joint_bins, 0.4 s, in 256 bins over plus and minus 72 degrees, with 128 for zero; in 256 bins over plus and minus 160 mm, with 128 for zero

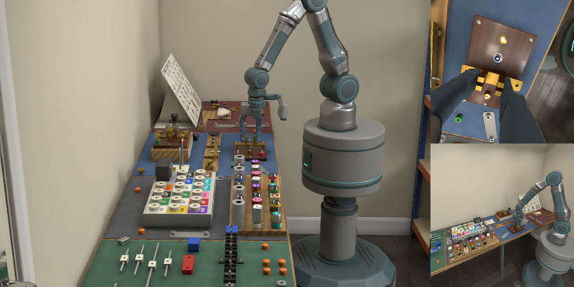R joints -21 18 129 0 33 -60, 408 144 823, 0 0 -100, -99 15 -1, 41. Torso joints 63. Base. Camera 842 2542 1626, -11 -94 -32, -99 12 -1

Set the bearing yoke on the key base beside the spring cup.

128 130 129 129 124 127 89 128 128 128 128
